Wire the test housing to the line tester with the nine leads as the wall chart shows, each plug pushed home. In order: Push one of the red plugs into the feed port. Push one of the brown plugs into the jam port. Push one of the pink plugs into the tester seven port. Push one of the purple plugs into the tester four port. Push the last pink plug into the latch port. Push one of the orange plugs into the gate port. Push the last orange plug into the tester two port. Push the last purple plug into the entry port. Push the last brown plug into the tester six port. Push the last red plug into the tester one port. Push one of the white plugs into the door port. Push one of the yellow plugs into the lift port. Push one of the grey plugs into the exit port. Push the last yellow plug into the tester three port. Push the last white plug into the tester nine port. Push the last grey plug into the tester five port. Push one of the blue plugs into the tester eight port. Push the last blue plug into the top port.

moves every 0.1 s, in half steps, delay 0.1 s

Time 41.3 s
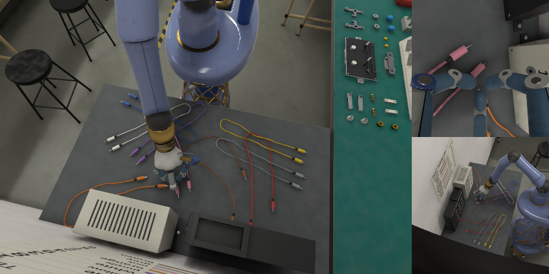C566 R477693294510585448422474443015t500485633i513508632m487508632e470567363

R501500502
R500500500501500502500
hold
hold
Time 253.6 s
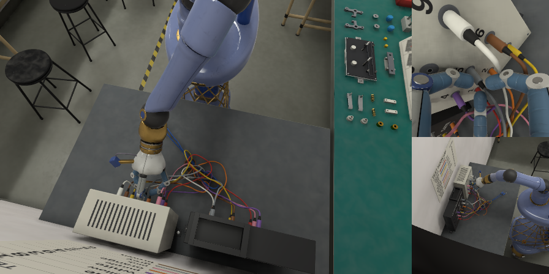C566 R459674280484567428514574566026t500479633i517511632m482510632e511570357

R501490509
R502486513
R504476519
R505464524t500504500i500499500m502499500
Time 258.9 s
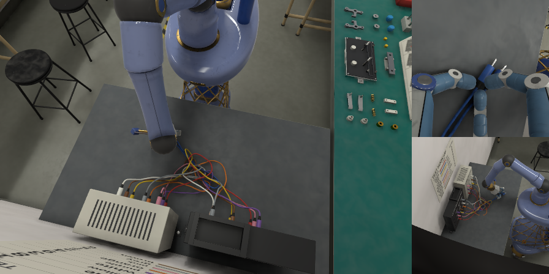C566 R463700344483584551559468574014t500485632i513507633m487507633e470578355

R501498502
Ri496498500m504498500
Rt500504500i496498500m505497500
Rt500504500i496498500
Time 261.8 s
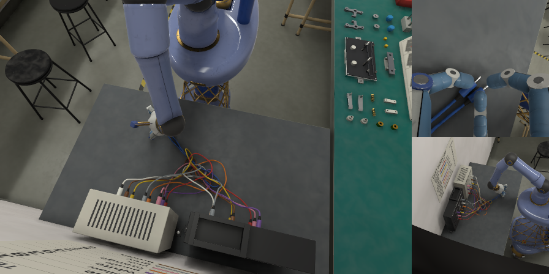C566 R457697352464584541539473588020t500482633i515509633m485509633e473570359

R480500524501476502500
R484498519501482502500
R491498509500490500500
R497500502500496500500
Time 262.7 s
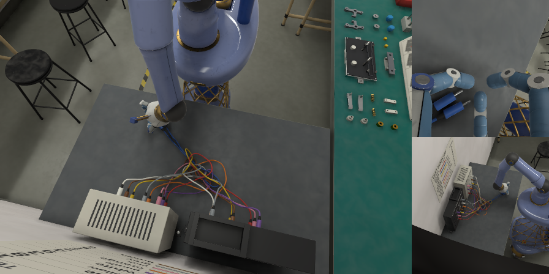C566 R452697357456583534521472594020t500482633i516509633m485509633e475567360

R500510500
R500510500
R500510500
R500510500
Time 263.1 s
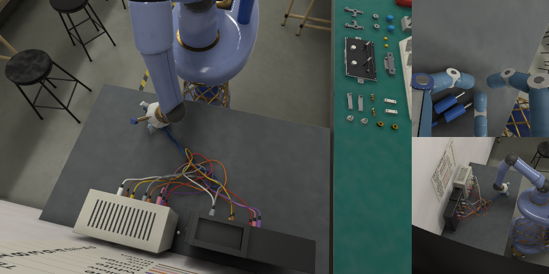C566 R452699357456583534521472594020t500482633i516509633m485509633e475569359

R500510500
R500510500
R500510500
R501498502
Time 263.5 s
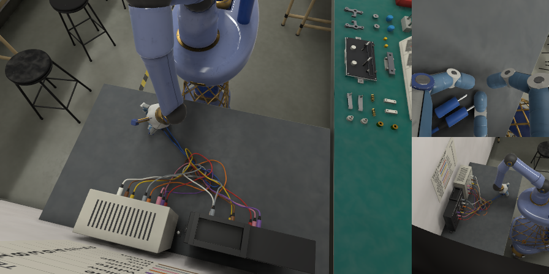C566 R452701357456583534521473594019t500483632i516509633m485509633e475571358

Rt500498501
hold
hold
hold
hold
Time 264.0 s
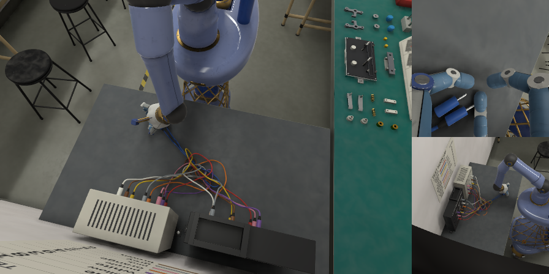C566 R452700357456583534521472594020t500482632i516509633m485509633e475570358

R509500491
R516500481
R520500476
R521500477
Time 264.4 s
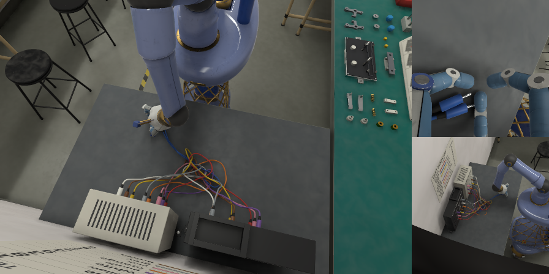C566 R454700355456583534521472594020t500482633i516509633m485509633e476571358

R519500479t500501500
R519500479t500503500i497498500m502498500
R512502486t500505500i495497500m504497500
R504504495t500505500m504497500
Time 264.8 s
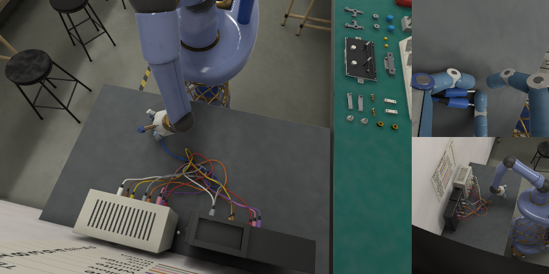C566 R458700350456583534520472594017t500484633i515508633m486509633e478572356

Rt500504500i495497500m504497500
R498502501t500504500i495497500m504497500
Rt500504500i495497500m504497500
Rt500504500i495497499m505497499
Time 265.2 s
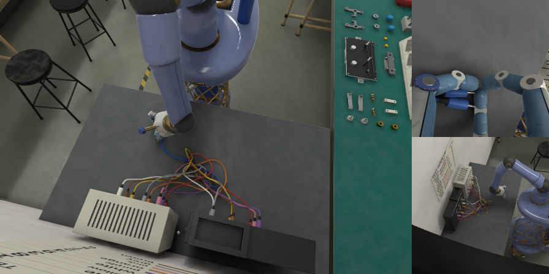C566 R458701350456583534521472594005t500489632i509505633m490506633e478573356

Rt500504500i496497499m505497499
Rt500505500
R500494500t500502499i497498498m503498498
R500490500t500504497i493496495m506496495
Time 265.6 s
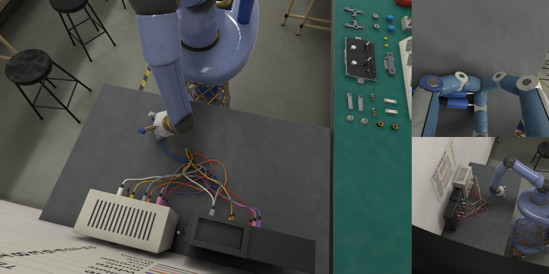C566 R458701350456583534521472594000t500492634i507504634m493504634e478573356

R500492500t500505496i491495494m508495494
R500496500t500506496i491494493m508495494
Rt500507495i490494492m509495493
Rt500507495i490494492m510495493
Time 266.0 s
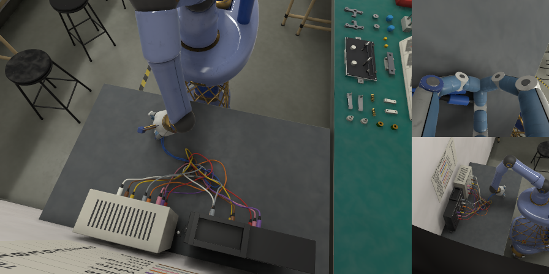C566 R458699350456583534521472594000t500493633i506503633m494503633e478572356

Ri489494492
Rt500507495
Rt500503498i495497496m504498497
R500502500t500501498i498498497m502499498
R500510500t500494500i504502499m495502500
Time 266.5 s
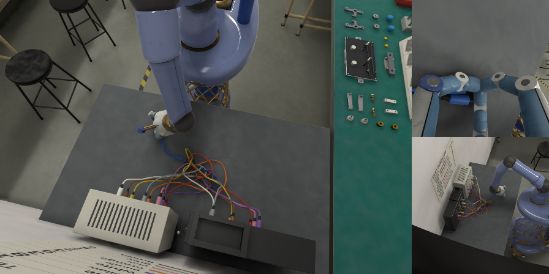C566 R458699350456583534521472594000t500493633i506503633m494503633e478572356

R500516500t500486501i512507499m488506500
Rt500484501i515509500m485508500
Rt500484501m484507501
Rt500486502m487505501
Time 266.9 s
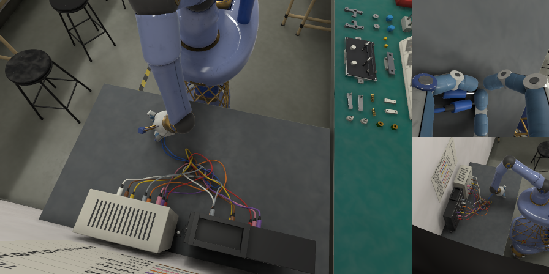C566 R458701350456583534521473594016t500485631i515508632m487509631e478573356

R499504498t500488503m490504502
R499496498t500489504
R500484500t500491503
R500474500t500491502i499500499m495501501
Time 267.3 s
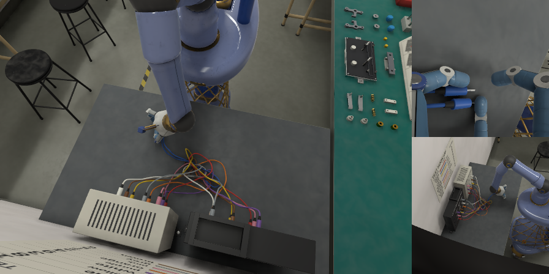C566 R458700350456583533520473594036t500474632i522512633m477514632e478572356

R500472500t500498500i495498497m504498498
R500484500t500504499i492496496m509495496
Rt500504499i501500501m504499500
Rt500504499m502499501
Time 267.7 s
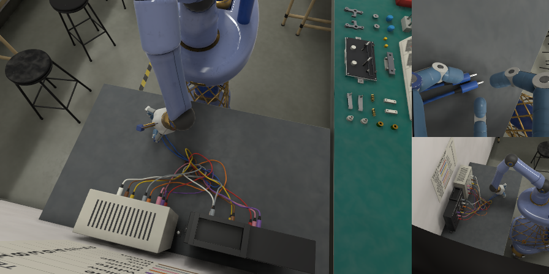C566 R458695350456583534520473594037t500468633i518511631m477513631e478568359

Rt500505499
R500500500500506500500t500503499i499500500m501499500
R500500497500518500500t500504500i500501500m501500500
R501500494500534500500t500502499i497499498m502499499
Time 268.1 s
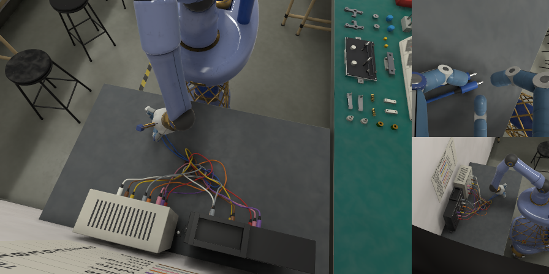C566 R458695350456583535522472594033t500474632i521512633m479512632e478569359

R502500493500548500500t500501500i501500500m500500501
R503500490499556498500t500501501
R503502490499558498500t500501501
R501502492499560498500
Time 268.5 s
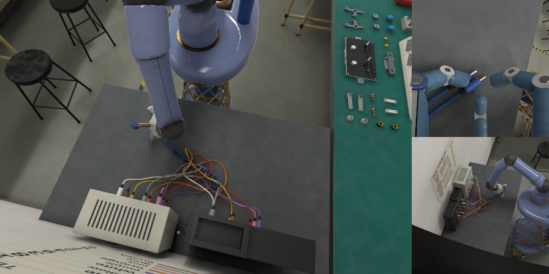C566 R459696349470583546551473582031t500476632i520511632m480512633e472572358

R501502492500560500500e447522509
R501500492498560501500e429526517
R500500493497560500500e418526527
R500500493499560498500e419528535
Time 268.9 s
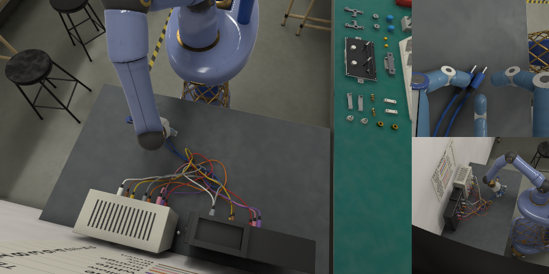C566 R460696347496584554584474547031t500477633i520511632m479512633e457578361

R501502494499560498500e419530539
R501502494498554501500e429528539
R499500496498546501500e444520536
R500500497499534498500e461514528
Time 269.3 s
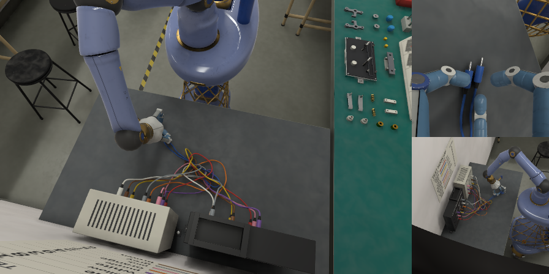C566 R461696346516585551596474513031t500477633i520511632m479512633e445582368

R502500499499516498500
hold
hold
hold
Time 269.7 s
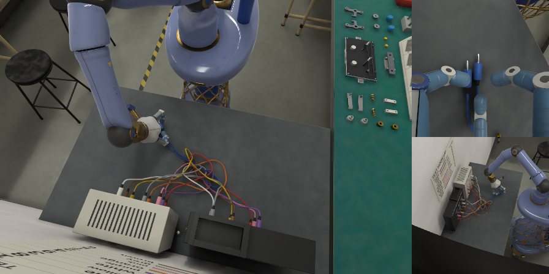C566 R461696345524585547597474498031t500477633i520511632m479512633e440584371

R498502501500502500500
R498506501500506500500e489510505
R498508501500508500500e484514509
R497510502500506500500e484516509
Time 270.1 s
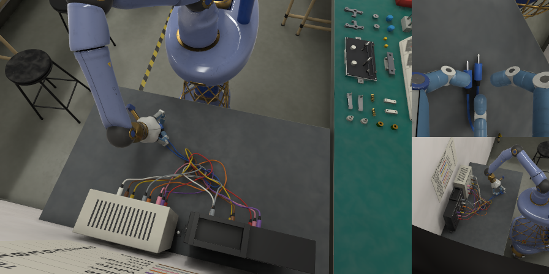C566 R461697345525585547596474496031t500477633i520511632m479512633e439585372

R498510501500504500500e485516506
R500510500500504500500
R500510500500504500500
R498512501
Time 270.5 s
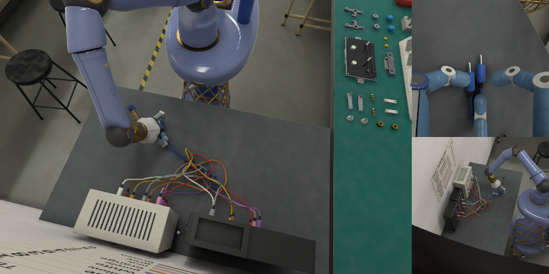C566 R461699345527585546596474493031t500477633i520511632m479512633e437588373

R498510501
R500510500
R500500500
hold
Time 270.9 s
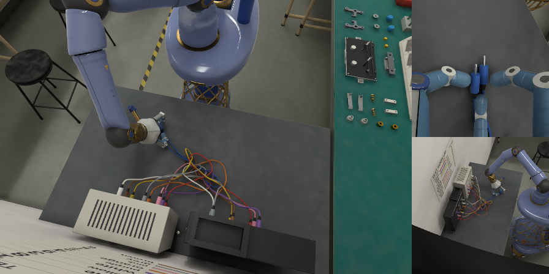C566 R461701345527585545596474491031t500477632i520511632m480513633e436589373

Rt500499500m499499500
hold
hold
hold
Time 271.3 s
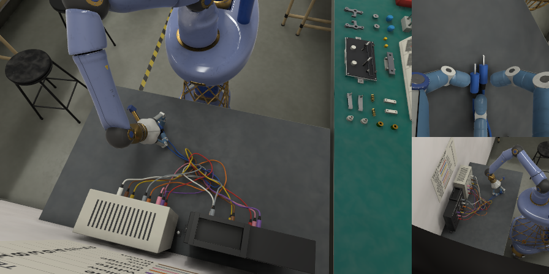C566 R461701345527585545596474492031t500477632i520511632m480512632e436589373

hold
R499500498500490500500
R500502497499480498500
R501502494499472498500t500502500i497499499m503498499
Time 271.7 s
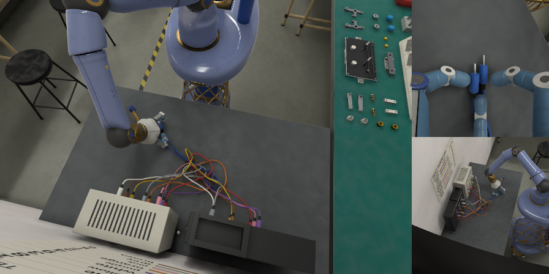C566 R460700345526585546596474494031t500476632i520511632m480512632e437589372

R500502493500466500500t500504499i495497498m505497498
R499502491500462500500t500505498i493496496m507496496
R499502491500460500500i495497497m505497497
R500502493500460500500t500505498i494497497m506497497
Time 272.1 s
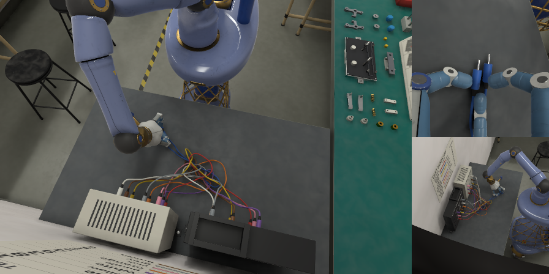C566 R460701344512585551594474521020t500481631i515509630m485509630e441590367

R500502493500462500500t500502500i497499500m503499500
R500502493500462500500t500503499i496498499m504498499
R498500494500462500500t500502501i499499501m501499501
R501500494500462500500t500498503i504502504m496502504
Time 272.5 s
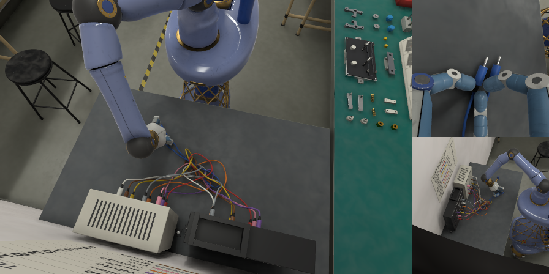C566 R459701343499585553586474544012t500484630i511507629m489507629e444590364

R499500496500462500500i504502504m496502504
R499500496500468500500t500498502
R499502496500476500500t500498502
R499502496500486500500
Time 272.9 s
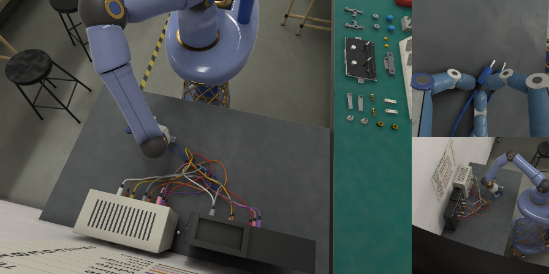C566 R459701341485585551571474565017t500484632i514508632m486508632e448589362

hold
hold
hold
R500504500t500505500i496498500m504498500
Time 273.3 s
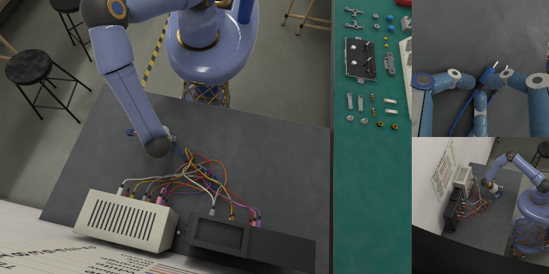C566 R459701341482585549567474569017t500484632i514508632m486508632e449588361

hold
R501506502t500505500i496498500m504497500
Rt500504500i500500501m504497500
R500506503t500504500m504497500
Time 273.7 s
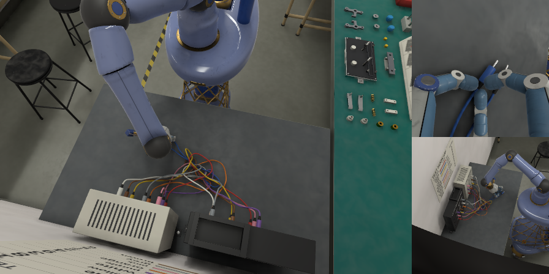C566 R459701341482585550567474570009t500489632i513507632m489506633e449589361

Rt500504500m505497500
Rt500500499i499500500m501499499
Rt500502498i495498498m504497497
R500500503t500504497i493497497m505496496
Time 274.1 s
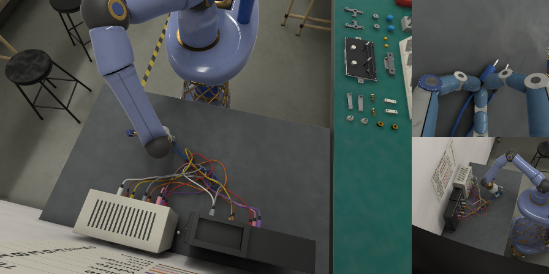C566 R459701341482585550567474570007t500491633i513507632m491506634e449589361

R498494501
R498486501
R500482503m505496496
R501488502t500503498i500500501m503497497
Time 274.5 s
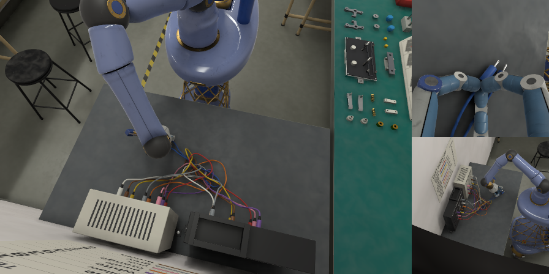C566 R459700341482585550567474569002t500491633i508505630m492506633e449588361

R500494500
hold
hold
R500484500t500504498i499499499m505496497
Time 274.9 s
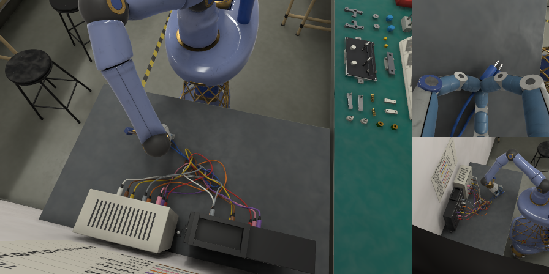C566 R459698341482585550567474569002t500491632i508505631m492506633e449586362

R499468498500498500500t500506496i496498497m507494494e497482512
R501458494500490500500t500507495i495497496m509493493
R502454489502482499500
R504462482502468499500t500507495i495497496m510492492
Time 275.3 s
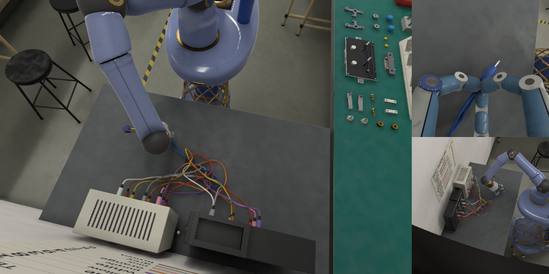C566 R459692340480585549565474571001t500492632i507504630m492506633e449583364

R505470476501456502500t500509494i493496495m511491491
R507474472501450502500t500510493i492495493m513490489
R508474470501448502500
R506476471500448500500t500510493i491495493
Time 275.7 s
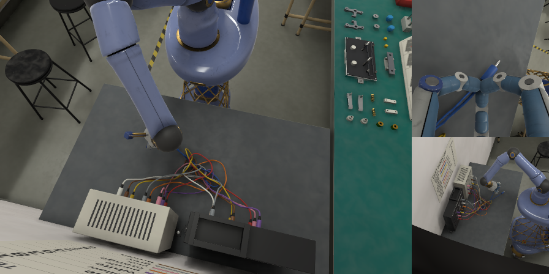C566 R459685335467585542541473587000t500492632i506504630m493507633e454578363

R506476471500448500500
R507478472501448502500t500512492i490494492m514489487e514482505
R506476471501446502500t500510493i491495493m513490488e510480507
R506476471500446500500t500512491i489494491m515489486e509476513
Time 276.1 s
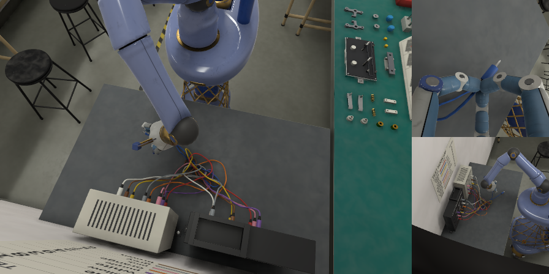C566 R460680329453584526505473596000t500493632i506504630m493507633e458573364

R506476474498448501500t500513490i488492489m516487484e507474517
R504476472498448501500t500514489i486492488m518487482
R504476472500448500500
R504476472500448500500
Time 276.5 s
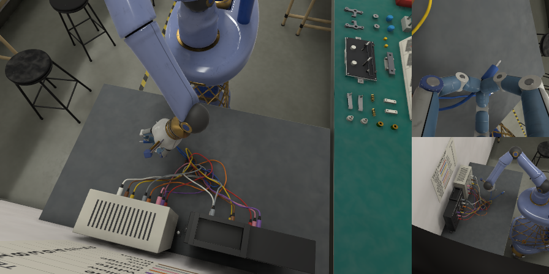C566 R461675322445584506467472590000t500493632i506504630m493507633e460568367

R503476470498446501500i486491488
R503476473498448501500
R504476472500448500500
R503476470499446498500e487476537
